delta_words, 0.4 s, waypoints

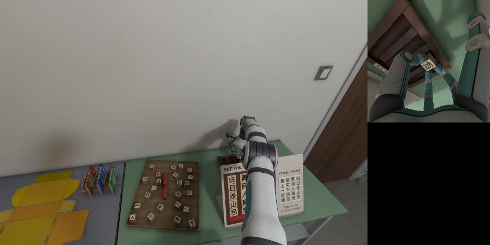R 356 810 774, 0 100 0, 100 0 9, 27, tips 0 -22 146, 102 -33 138, 12 17 147, -13 17 146, -102 -33 138. Base. Camera 876, 0 58 81, 100 0 0

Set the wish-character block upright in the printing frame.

R down 6 away 1 tipaway 0 close 15t500503499i500500500m499498499r501497499l500500500 B500500500
